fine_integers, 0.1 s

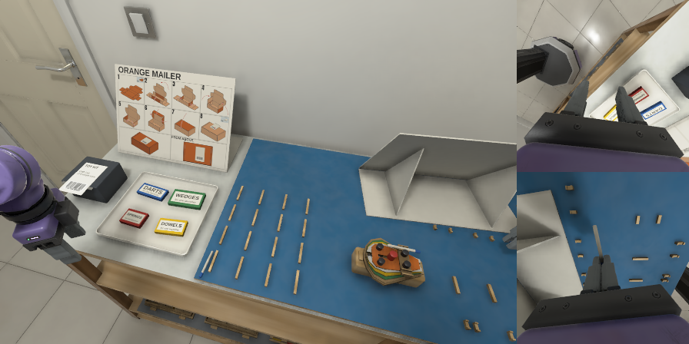R 454 -563 93, 1 1 -100, -100 3 -1, 6. L 358 399 146, 0 0 -100, 93 37 0, 50. Base. Camera 130 5 623, 69 4 -72, 6 -100 0
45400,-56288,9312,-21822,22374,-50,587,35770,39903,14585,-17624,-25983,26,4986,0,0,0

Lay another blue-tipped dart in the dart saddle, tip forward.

44267,-53358,12262,-26691,16503,10,46,35786,39895,14592,-17624,-25984,20,4986,4,3,4
